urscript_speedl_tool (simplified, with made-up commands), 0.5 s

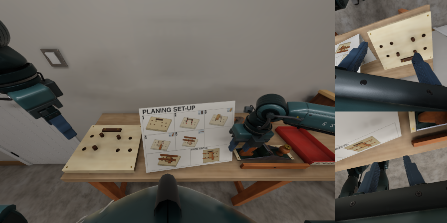R 282 402 239, 0 100 1, 100 0 -1, 45. L -282 222 195, 0 100 0, -86 0 50, 85. Base. Head 0 41. Camera 555, 0 66 75, 100 0 0

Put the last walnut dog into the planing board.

right: speedl(in_tool([0.028, 0.061, -0.040, 0.00, 0.00, 0.00]), a=5)
right: rq_move(150)
left: speedl(in_tool([0.000, 0.000, 0.000, 0.00, 0.00, 0.00]), a=5)
left: rq_move(58)
set_base([0.000, 0.000, 0.000])
set_head([0.00, 0.00])
